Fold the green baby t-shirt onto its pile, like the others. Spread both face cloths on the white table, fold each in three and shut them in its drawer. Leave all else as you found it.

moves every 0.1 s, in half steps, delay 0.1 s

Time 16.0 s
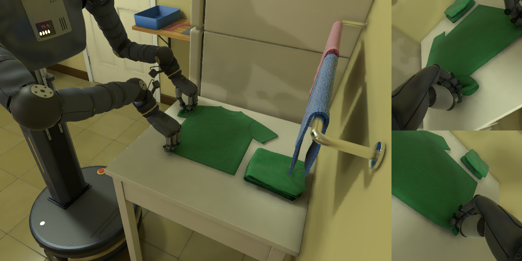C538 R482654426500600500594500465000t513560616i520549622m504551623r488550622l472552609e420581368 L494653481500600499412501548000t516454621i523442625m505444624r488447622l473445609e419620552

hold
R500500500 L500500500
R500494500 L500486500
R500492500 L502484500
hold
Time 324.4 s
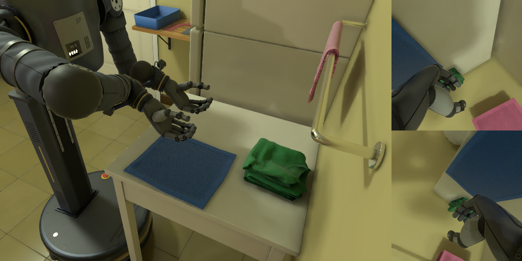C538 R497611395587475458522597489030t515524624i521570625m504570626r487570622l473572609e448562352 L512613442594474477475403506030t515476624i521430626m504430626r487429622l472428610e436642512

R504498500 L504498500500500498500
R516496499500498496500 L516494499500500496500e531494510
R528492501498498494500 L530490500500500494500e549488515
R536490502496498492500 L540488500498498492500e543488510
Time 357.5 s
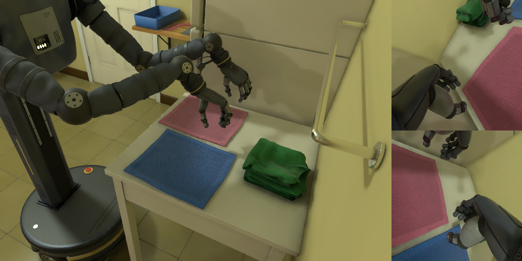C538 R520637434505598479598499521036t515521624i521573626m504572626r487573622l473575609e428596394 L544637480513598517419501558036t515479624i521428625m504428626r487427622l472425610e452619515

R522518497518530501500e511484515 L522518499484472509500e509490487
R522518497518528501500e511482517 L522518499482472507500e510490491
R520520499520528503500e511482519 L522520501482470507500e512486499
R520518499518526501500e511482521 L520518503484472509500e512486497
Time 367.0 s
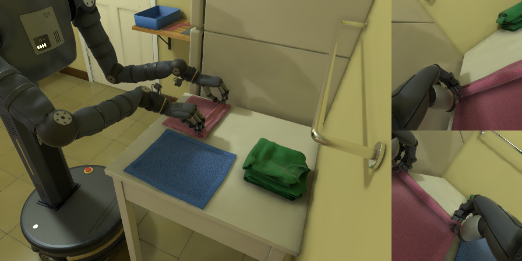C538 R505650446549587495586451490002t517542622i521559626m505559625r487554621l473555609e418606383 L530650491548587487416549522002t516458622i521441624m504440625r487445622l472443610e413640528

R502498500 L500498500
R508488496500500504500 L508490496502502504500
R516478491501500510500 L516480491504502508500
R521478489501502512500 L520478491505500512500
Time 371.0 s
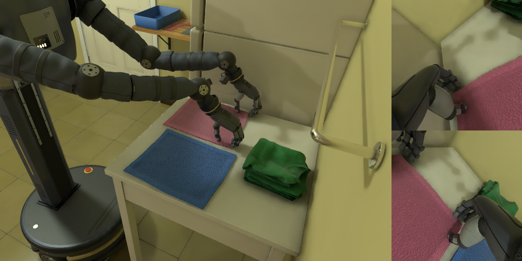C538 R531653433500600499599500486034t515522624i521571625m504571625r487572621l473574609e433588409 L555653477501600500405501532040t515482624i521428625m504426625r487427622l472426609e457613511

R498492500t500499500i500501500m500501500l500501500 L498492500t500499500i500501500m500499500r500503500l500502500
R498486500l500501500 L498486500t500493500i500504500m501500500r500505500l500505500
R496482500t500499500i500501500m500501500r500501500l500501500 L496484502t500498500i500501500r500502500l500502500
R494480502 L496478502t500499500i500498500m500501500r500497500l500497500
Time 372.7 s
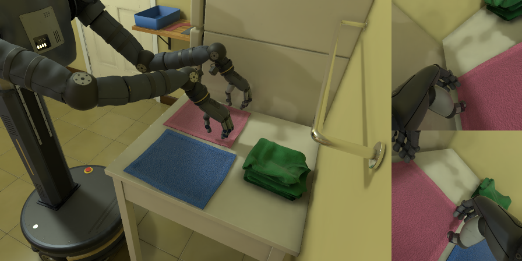C538 R521648439500600501598500479035t515523624i521573625m504573625r487573621l473575609e430590396 L543648483500600500406500533034t515477624i521429625m504428625r487428621l472426609e448622518

R478520509500504500500i500499500 L479520511500502500500
R484520507 L482522507
R492512504 L490514503500502500500
hold
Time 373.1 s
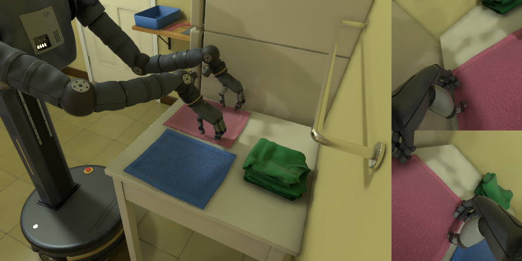C538 R516652441500600501597500477035t515522624i521571625m504572625r487573621l473574609e429593396 L539652485500600500406500534035t515478624i521428625m504428625r487428621l472426610e444625520

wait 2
R500500500
R500502500 L500502500
R500504500 L500504500
hold
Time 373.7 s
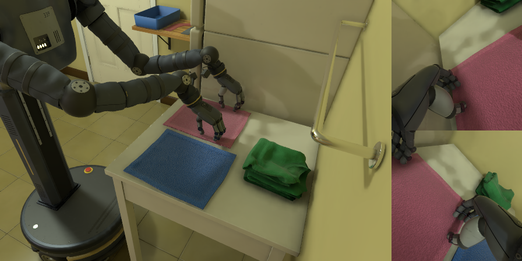C538 R516652441500600501597500477035t515521624i521571625m504572625r487573621l473574609e429593396 L539652485500600500406500534035t515478624i521428625m504428625r487428621l472426610e444625520

R498502500 L498502500
R498502500 L498502500
R500504498t500503500i500499500r500494500l500495500 L500504500t500498500i500502500r500506500l500506500
Rt501509499i500496500m500498500 Lt501492499i500505499m500502500
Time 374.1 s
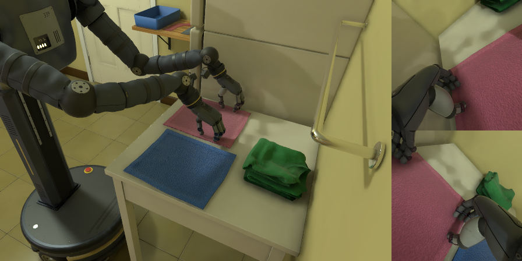C538 R516653441500600501597500477035t515521624i521571625m504572625r487573621l473574609e429593396 L539652485500600500406500534035t515478624i521428625m504428625r487428621l472426610e444625520

R500504500t501515497i500493499m500497499 Lt501486497i500508498m500504499
Rt501515496i500492498m500496499l500497500 L500504500t501486497i500508498m500504499
Rt500508498i500495499m500496500r500497500l500497500 Lt500491498m500504499r500502500l500502500
R500504500t500500501i500498500l500496500 Lt500499500i500502500m500502500r500502500l500503500
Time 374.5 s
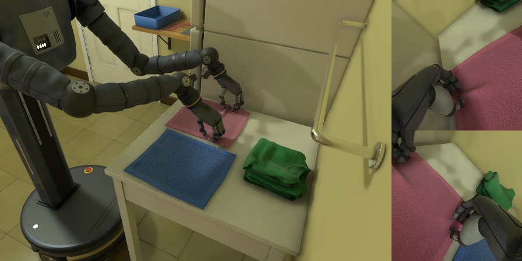C538 R516653441500600501597500477016t516536621i521565624m504569624r487567621l473569609e429593396 L539653485500600500406500534016t516465621i521435624m504432624r487434621l472431610e444626520

Rt499495502i500501501m500499501 L500502500t499504502i500500501r500503500
R500504500i500501501r500497500l500497500 L500504500t499505502m500500501l501503500
Rt500496501m500499500 Lt500505502i500499501r500502500
R500506500t500497501l500498500 Lr500502500l500502500
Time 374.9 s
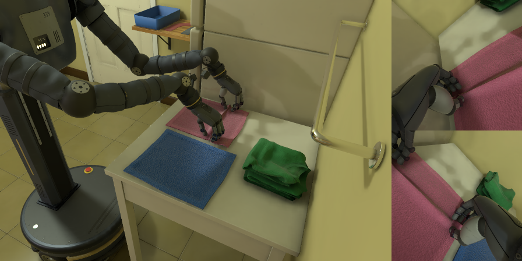C538 R516653441500600501597500477018t515533623i521564625m504567625r487563622l473565609e429593396 L539653485500600500406500534017t515467623i521436624m504433624r487437621l472435610e444626520

Rt500497501l500499500 Lt500503501
Rt500496501i500503501m500501501r500503500l500503500 Lt500504501i500497501r500498501l500498500
Rt500494501i500504501r500506500l500506500 Lt500505501i500496501m500498501r500494501l500494500
Ri500505501m500502501r500507500l500507500 Lt500505501i500496501r500493500l500493500
Rt500494501 Lt500505500i500496500
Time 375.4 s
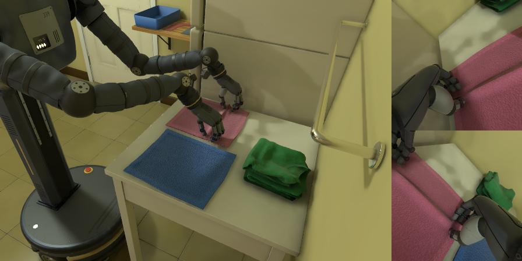C538 R516653441501600501597500477022t515529624i521565625m504567625r487566621l473568609e429593396 L539653485500600500406500534022t515472624i521435625m504433625r487434622l472432610e444626520

Rt500495501i500505500 Li500496500
Rt500495501 Lt499504500i500496500m499498501
Rm499502501 Li500496501
Rt500502500i500500501m499500500r500493500l500494500 L500504500t500498500i500499500m500499500r500506500l500506500
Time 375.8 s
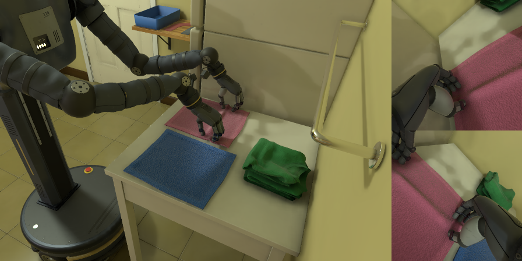C538 R516653441501600501597500477027t515526624i521568625m504567625r487569622l473571609e429593396 L539653485500600500406500534028t515475624i521432625m504433625r487431621l472429610e444626520

Rt500509499i500496500m500498500 Lt501490499i500504500m500501500
Rt501514497i500493499m500497499 Lt501484496i500508498m500503499
R500506498t501515496i500493498m500496499l500497500 Lt501485496i500508498m500504499
Rt501511497i500493499m500496499r500498500l500497500 Lt501489497i500507498m500504499r500502500l500502500
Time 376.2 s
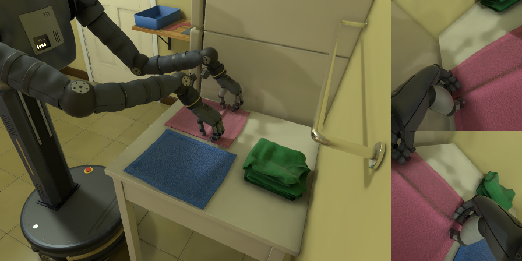C538 R516653441500600501597500477015t515535623i521564625m504566625r487563622l473565609e429593396 L539653485500600500406500534014t516465622i521436624m504434624r487437621l472435610e444626520

Rt500505499i500496500 L500504500t501495499
Rt500504499i500496499m500497500r500498500 Li500503500m500502500
Rt500504499i500495499m500497500r500498500l500498500 Lt500497499i500503500m500502500r500502500l500502500
R500506500t500506498i500494498m500496499r500497500l500498500 Lt500496499i500504500m500503500
Ri500495499 L500506500r500502500l501502500
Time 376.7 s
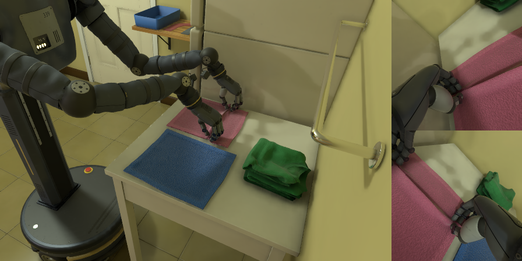C538 R516653441501600501597500477006t516541621i521561624m504562624r487560622l473562609e429593396 L539653485500600500406500534006t516460621i521439624m504437624r487439621l472437610e444626520

Rl500498500 Lt500495499i500504499m500503500r500502500
R500508498i500495499 L500504500i500505499m500503500r500502500l500502500
Rm500497500 Lt501494499
R500506498 L500506500t501494498m500503500r500502500l500502500
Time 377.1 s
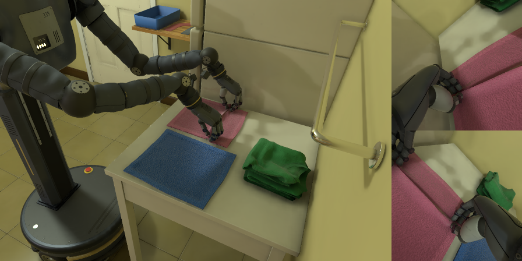C538 R516653441501600501597500477003t517542621i521560624m504561624r487558621l473560609e429593396 L539653485500600500406500534004t516459622i521440624m504440624r487441621l472439610e444626520

Rt500505499r500499500 Lt501493498i499506499r500502500l500502500
Rt500506498i499494498m500497499l500499500 Lm500503499r500502500l500502500
Li499507498r500502500
Rr500499500 Lt501492497m500503499l500502500
R500506498 L502506502i500507498
Lr500501500
Rm501497499
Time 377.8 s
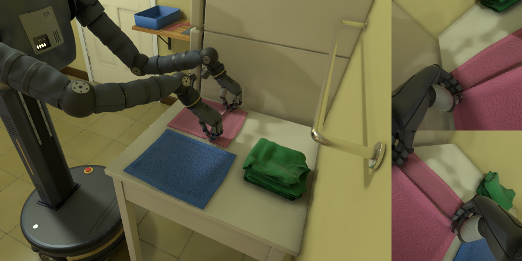C538 R516653441501600501597500477002t516543621i520560624m504560624r487557622l473559609e429593396 L539653485500600500406500534002t516459622i521441625m504442624r487445621l472443610e444626520

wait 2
Li499507498
hold
Lm501503500
Lt501491497r500501500l500501500
hold
Li500507498m500503499
R498502498 L498502502t501490497i500508498
R496496500498500498500 L496496504500500498500r500501500
R494488500498500496500 L496488504500498496500l500501500
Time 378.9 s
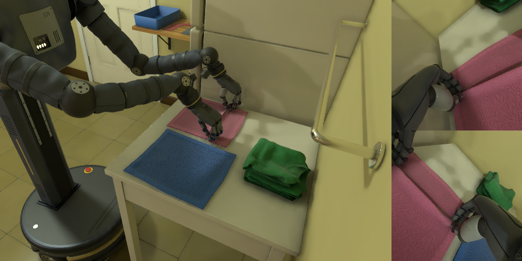C538 R516653441501600501597500477002t516543621i520560624m505559624r487556621l473559609e429593396 L538652485500600500406501535001t516458623i521442625m504443625r487446621l472444610e444626520

R492480502498500494500 L494482504500498494500t501490496i499509497m500504499r500502500
R492476502498500494500 L492478506498500494500l500502500
R490476503498500494500 L490478509498500494500t501489496
R488478505498498492500l499499500 L488478509498498492500
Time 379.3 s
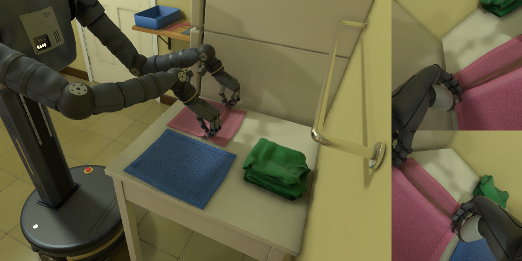C538 R515649441505600499597495477002t516543621i520560624m505559624r487556621l473559609e429593393 L537649486504600498406505534000t516458623i521442626m504444625r487448621l472446610e442627522

R486478507495498490500 L486478509497498490500
R482478507497498490500 L485478511497498490500m500504498
R478478509497498488500 L481476511495498488500
R475478511497498488500 L477478513495498488500i500509497
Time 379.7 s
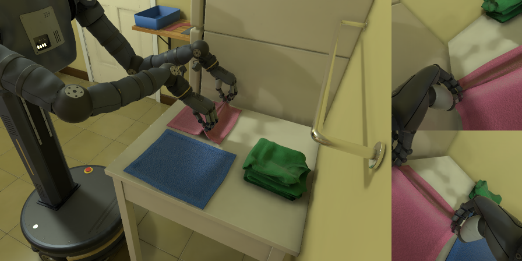C538 R511643443514599497597486479000t516545620i520557623m505558624r487556621l472558609e427593389 L534643488513599496406514532000t516458623i521442625m504444625r487448621l472446610e437630525

R473478513497498488500r500499500 L473478513495498488500t501489496
R471482516497496486500t500503499e495500482 L471482516495496486500
R475490513497496488500t499493504i501501502m499498502r500495500l500495500 L475490511495498488500
L486496505r500501500
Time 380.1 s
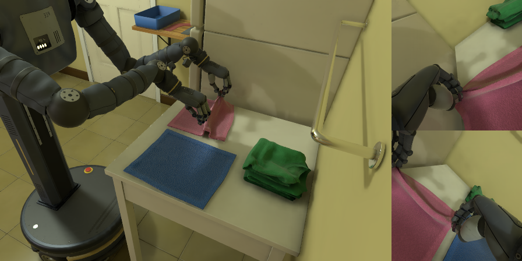C538 R506639446524597495595476482000t516545621i520557624m504557624r487555622l472557609e426593385 L528639491523597493407524529000t516457623i521443625m504444625r487448621l472446610e429635529

R498500502t499495503i501499501m500498501
Rt500501501i500496500m500495500
Rt500503501i500495500m500495500
Rt500504500i500496500
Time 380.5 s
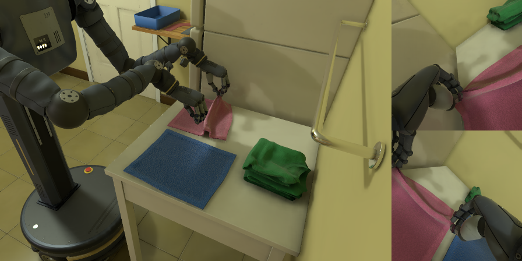C538 R505640446524597495595476482000t515541624i521554625m504552625r487551621l472553609e426593385 L528639492523597493408524529000t516457623i521443625m504444625r487449621l472446610e429635529

R502500498500500502500t500495500i500503500m500506500r500507500l501506500 L502500498500500502500
R512504493502502506500 L512504493502502506500
R521508489503502510500m500506500l500506500 L521510489505502510500
R525512487503502512500t500494500i500506500m500506500r500506500l500507500 L525512487505502512500
